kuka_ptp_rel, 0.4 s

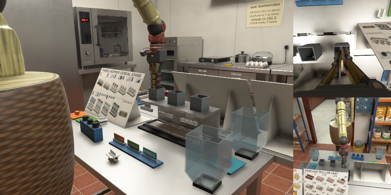R joints 4 45 22 67 0 46 11, 739 -44 213, -1 0 -100, 25 97 0, 2. Torso joints 395. Base. Camera -208 -598 435, 81 53 -24, 54 -84 -2

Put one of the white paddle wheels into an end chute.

PTP_REL {A1 -0.05, A2 0.49, A3 0.18, A4 -0.19, A5 0.00, A6 -0.48, A7 0.04}
GRIP(0.5)
